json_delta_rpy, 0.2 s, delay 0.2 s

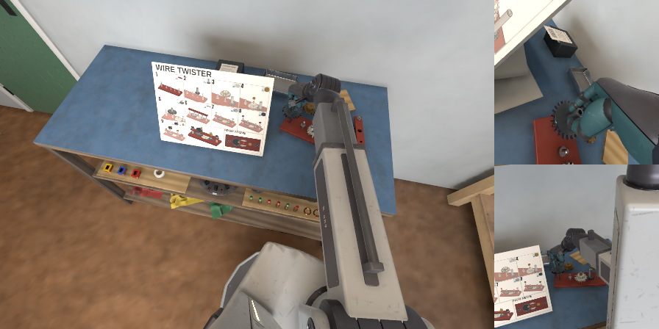R 614 408 948, 0 0 -100, 61 79 0, 7, tips 16 36 121, 24 57 122, 6 58 123, -8 28 66, -17 31 57. Base. Head 34 63. Camera 6 208 1663, 37 26 -89, 57 -82 0

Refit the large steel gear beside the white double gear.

{"arm": {"position": {"x": 1.6, "y": -17.1, "z": 3.1}, "rotation": {"roll": 0.0, "pitch": 0.0, "yaw": -13.5}, "grip": 0.00}}
